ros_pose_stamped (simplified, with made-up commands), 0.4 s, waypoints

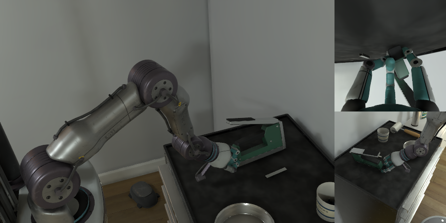R 548 156 31, 69 22 -69, 14 89 43, 20, tips 0 -4 121, 28 16 131, 12 -7 99. Camera 214 -641 837, 15 81 -57, 96 -25 -11
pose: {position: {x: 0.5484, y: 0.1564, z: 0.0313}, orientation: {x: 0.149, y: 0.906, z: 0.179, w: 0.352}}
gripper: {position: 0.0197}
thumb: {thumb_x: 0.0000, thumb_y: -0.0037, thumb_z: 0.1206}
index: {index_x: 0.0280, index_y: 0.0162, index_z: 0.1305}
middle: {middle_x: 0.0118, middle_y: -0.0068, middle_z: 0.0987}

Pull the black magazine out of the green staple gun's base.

pose: {position: {x: 0.5465, y: 0.1585, z: 0.0285}, orientation: {x: 0.145, y: 0.909, z: 0.177, w: 0.349}}
gripper: {position: 0.0261}
thumb: {thumb_x: 0.0000, thumb_y: -0.0127, thumb_z: 0.1196}
index: {index_x: 0.0279, index_y: 0.0167, index_z: 0.1305}
middle: {middle_x: 0.0121, middle_y: -0.0066, middle_z: 0.0985}
